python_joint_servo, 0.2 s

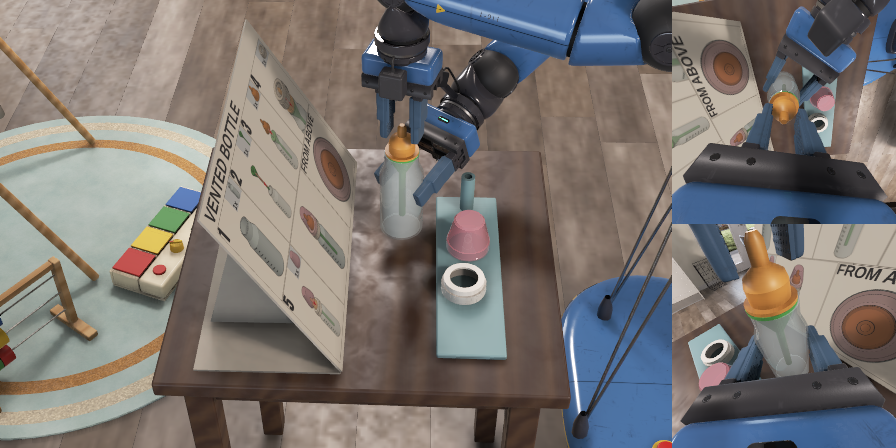R joints -21 14 36 117 -34 47, 530 71 81, 57 74 -34, 79 -61 0, 60. L joints -17 19 78 0 -97 90, 531 73 183, 0 0 -100, -95 30 0, 32. Torso joints 774. Camera 505 1159 1011, 8 -73 -68, -100 -8 -4
right.servo_j([-0.358, 0.243, 0.634, 2.035, -0.585, 0.819])
right.gripper.move(0.060)
left.servo_j([-0.304, 0.334, 1.365, 0.006, -1.701, 1.566])
left.gripper.move(0.032)
torso.move(0.774)

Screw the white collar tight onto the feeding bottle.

right.servo_j([-0.358, 0.242, 0.635, 2.035, -0.585, 0.819])
right.gripper.move(0.051)
left.servo_j([-0.303, 0.332, 1.395, 0.006, -1.729, 1.565])
left.gripper.move(0.072)
